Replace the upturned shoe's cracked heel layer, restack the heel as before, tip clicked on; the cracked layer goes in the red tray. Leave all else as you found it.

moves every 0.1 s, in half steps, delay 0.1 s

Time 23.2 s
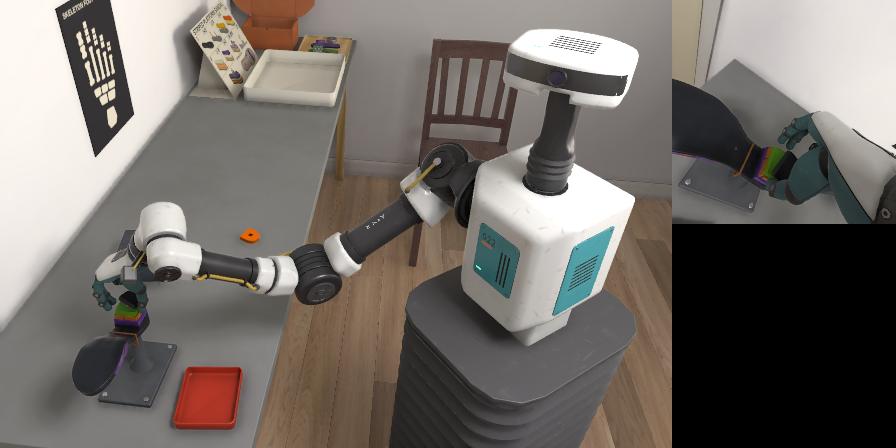C537 R403699448500600500402500520050t515514624i524579626m506579625r490540566l478539559e494690461

Rt500505500i500495500m500495500
hold
Rt500501500i500494500m500495500
Rt500499500i500494500m500495500
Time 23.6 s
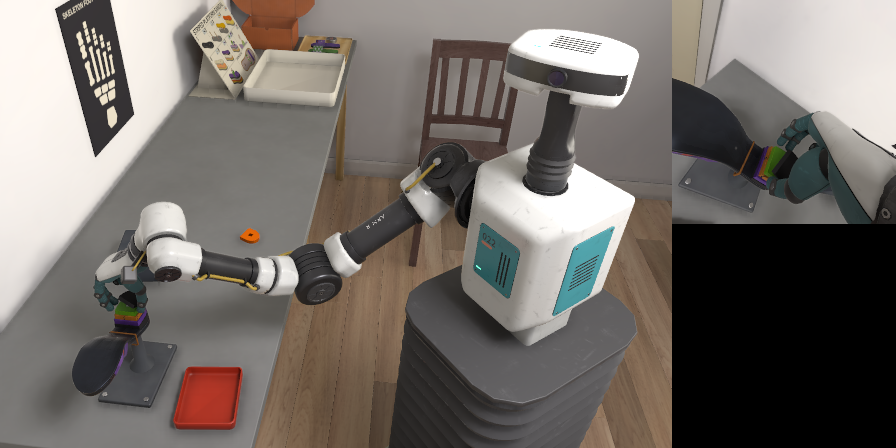C537 R403699448500600500402500520043t515516625i524575626m506575625r490540566l478539559e494690461

Ri500494500m500495500
Ri500494500m500495500
Ri500494500m500495500
Ri500499500m500495500
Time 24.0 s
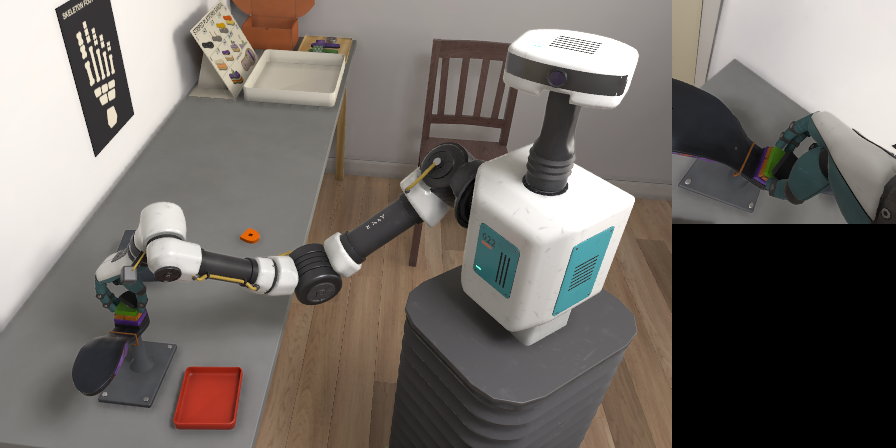C537 R403699448500600500402500520039t515515625i524568626m506569625r490540566l478539559e494690461

Rm500498500
Rt500507499i500496499m500499499
Rt501511498i499493498m500497498r500500497l501500498
Rt501511499
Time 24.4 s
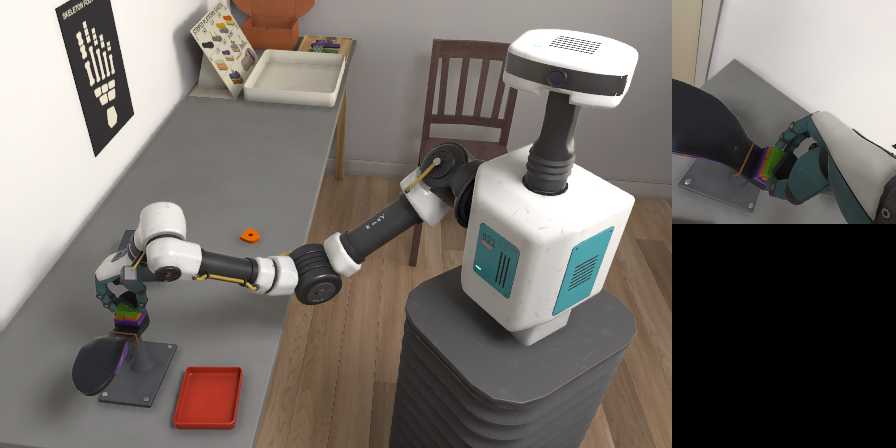C537 R403699448500600500402500520037t515515624i524567626m506568625r490540566l478539559e494690461

Ri499493499m500495499r500500497l501501497
Rr500500497
Rr500500497l501500498
Rr500500497l500500498
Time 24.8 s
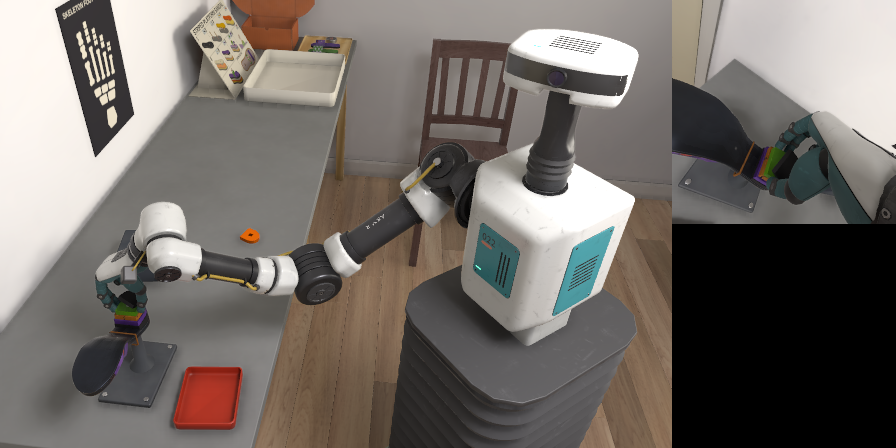C537 R403699448500600500402500520036t515516624i524567626m506567625r490540562l479540556e494690461

hold
Rr500501497l500500498
R504494499
R504490499l500501498
R504486499
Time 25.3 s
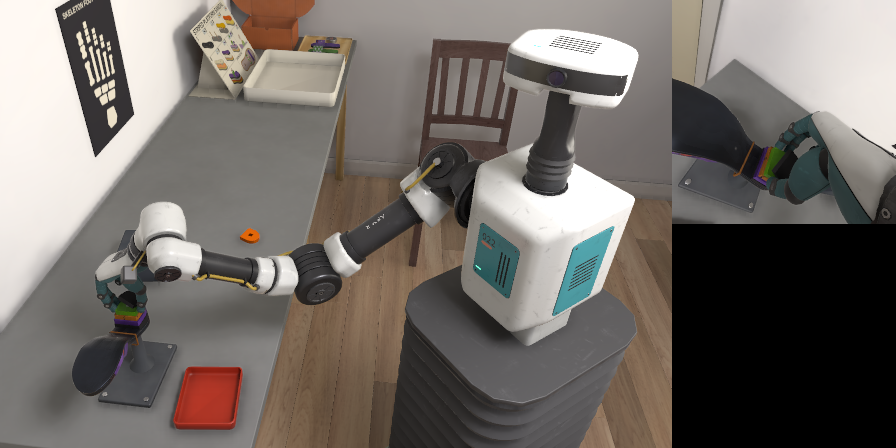C537 R403699448500600500402500520036t515516624i524567626m506567626r491541558l479540553e494690461

R504484499r499501499
R504484499
R504484499r500501499l500501499
R504478499
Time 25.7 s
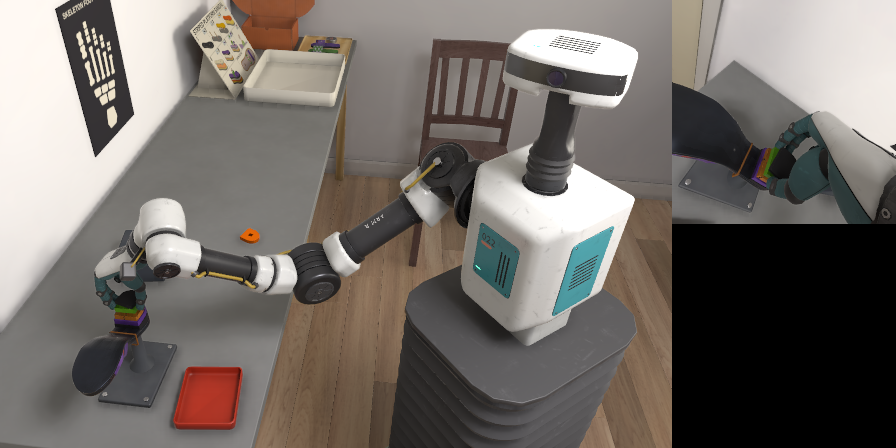C537 R403697448500600500402500520036t515516624i524567626m506567626r490541557l478541552e494689460

R502474500
R502480500r499502499
R502490500
hold
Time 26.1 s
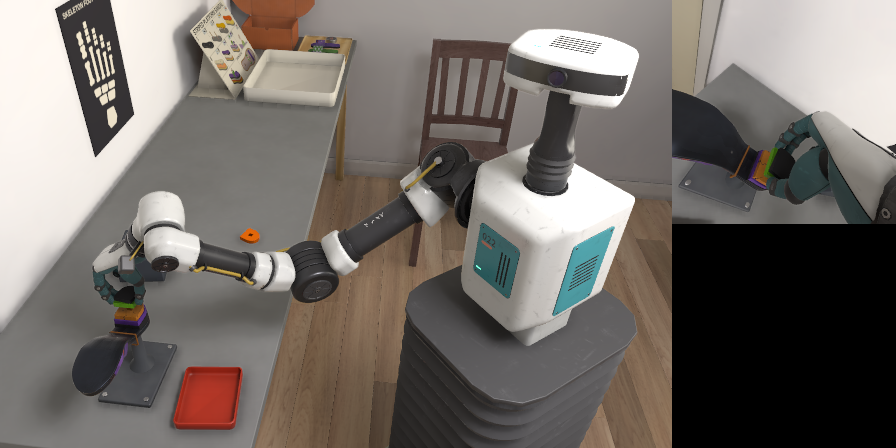C537 R403693448500600500402500520036t515516624i524567626m506567626r490543556l478542551e493687460

hold
R511488514t501514498i499492498m500494498
R521478532t501515498
R534472556
R543476571
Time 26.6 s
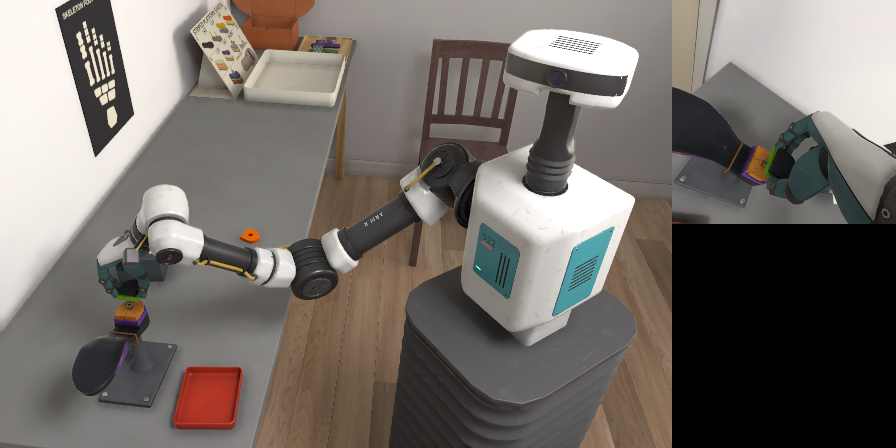C537 R405691452500600500402500520036t515516624i524566626m506567625r490543556l478542551e493688462

R547498578
R544524575
R535558560
R525580542498502500500
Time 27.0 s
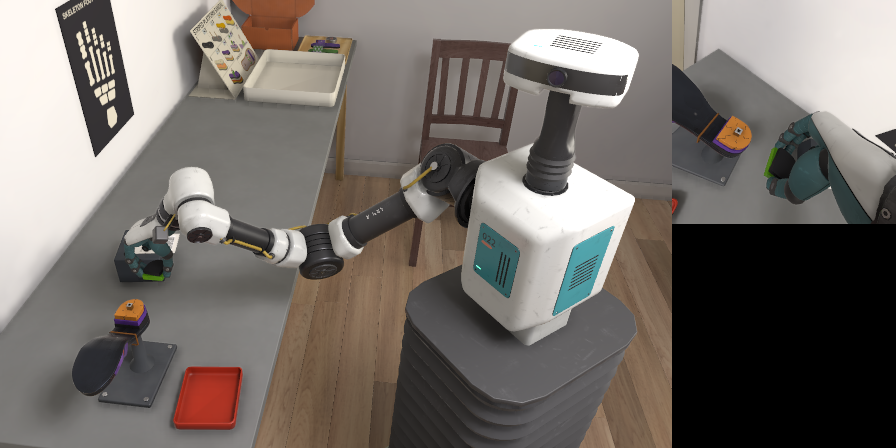C537 R413693467499600500402499520036t515516625i524566626m506567625r490543556l478542551e497692481

R520594526
R514598519
R512598516
R512598516
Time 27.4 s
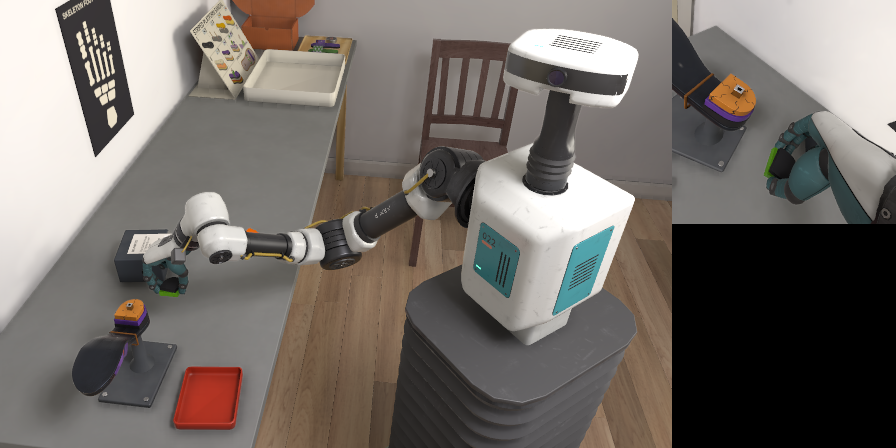C537 R416712473500600499402500521036t515516625i524566626m506567625r490543556l478542551e507699495

R511596514
R510590510
R507576505500502500500
R504556501
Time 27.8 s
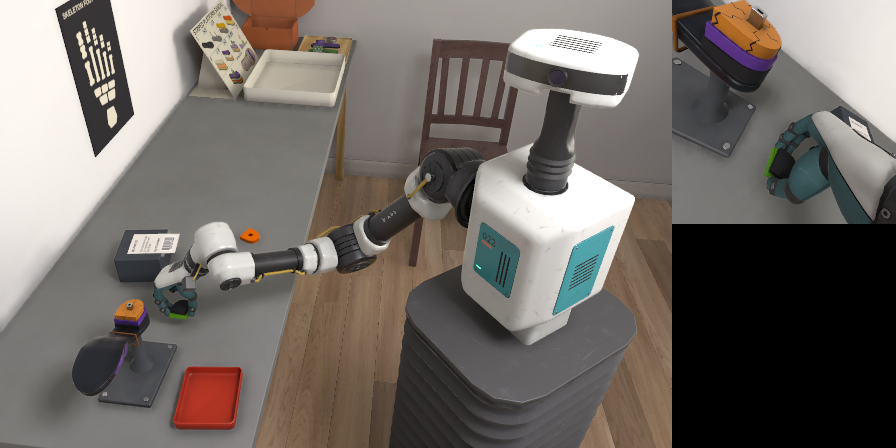C537 R418732475500600499402500521036t515516625i524566626m506567625r490543556l478542551e515704498

R502536500
R502522500
R502508500
hold
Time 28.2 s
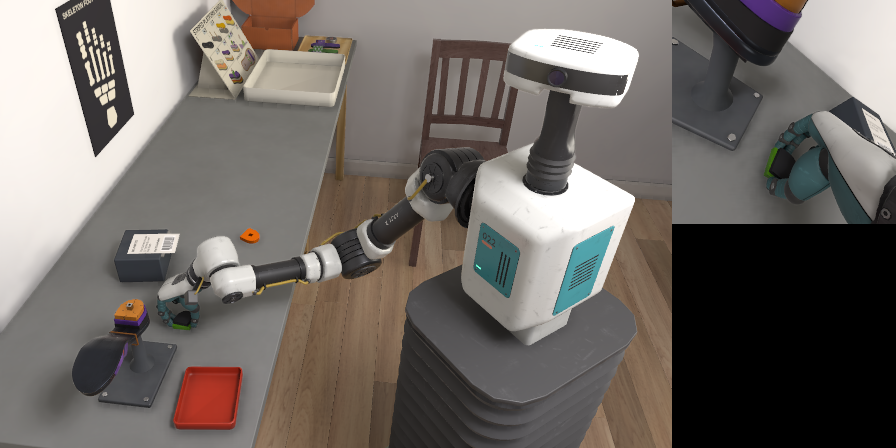C537 R418740476500600499402500522036t515516625i524566626m506567625r490543556l478542551e517706496

R502498500
hold
hold
Rt501509499i499495499m500496499
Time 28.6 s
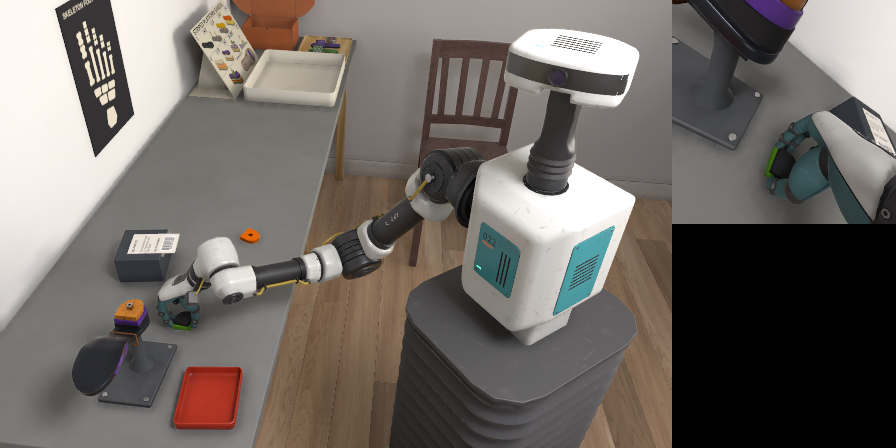C537 R418740476499600499402500522036t515516625i524566626m507567625r490543556l478542551e518706496

R502496500500502500500t500502500i500499500m500499500
Rt500498500i500502500m500502500
R502492498t500496500i500504500m500504500
R502474498500498500500t500493500i500511500m500512500r500499501l500499501
R502452498t500489500i500519499m500517500r500499502l500500503
